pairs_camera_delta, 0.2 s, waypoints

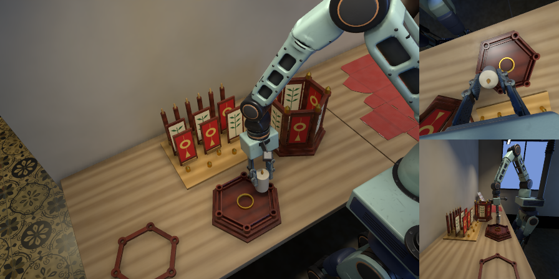R 165 116 1014, 16 74 66, -90 39 -22, 43. Base. Camera 984, -10 -66 -75

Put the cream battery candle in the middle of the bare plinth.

position x=-39 y=+22 z=-7 rotation rx=+0.0 ry=-0.3 rz=+0.2 grip=-6 | base forward=+0 left=+0 turn_left=+0.0
